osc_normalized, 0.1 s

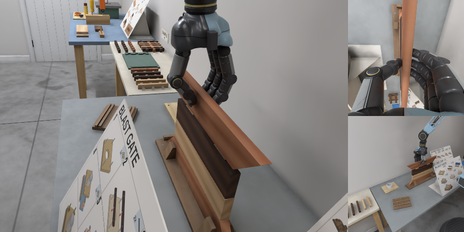R 583 310 1055, 13 2 -99, 97 19 13, 14, tips 0 -20 176, 30 17 178, 0 17 178, -30 18 178. Camera 454 -214 1305, 12 86 -50, 99 -10 8

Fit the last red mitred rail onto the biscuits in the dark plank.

[-0.001, -0.001, -0.013, 0.000, 0.000, 0.000, 0.99, 0.000, 0.000, 0.000, 0.000, 0.000, 0.000, 0.000, 0.000, 0.000, 0.000, 0.000, 0.000]
